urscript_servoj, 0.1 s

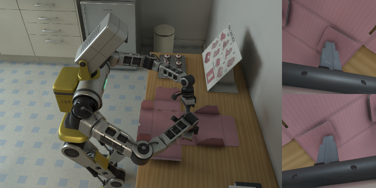R joints 73 25 -78 74 -96 72 -121, 542 -62 24, 8 34 -94, 21 91 34, 0. L joints 66 26 -67 75 77 -79 57, 542 79 24, 8 -34 -94, -22 91 -35, 0. Torso joints 368. Base. Camera 377 -956 1140, -7 73 -68, 100 9 -1
servoj([1.2769, 0.4371, -1.3673, 1.2919, -1.6695, 1.2634, -2.1114]) # right
rq_move(255) # right
servoj([1.1554, 0.4518, -1.1653, 1.3156, 1.3467, -1.3708, 0.9931]) # left
rq_move(255) # left
set_torso([0.368])
set_base([0.000, 0.000, 0.0000])

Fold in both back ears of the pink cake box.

servoj([1.3225, 0.4753, -1.3425, 1.3362, -1.6339, 1.3165, -2.1031]) # right
servoj([1.1974, 0.4827, -1.1350, 1.3530, 1.3802, -1.4340, 1.0039]) # left
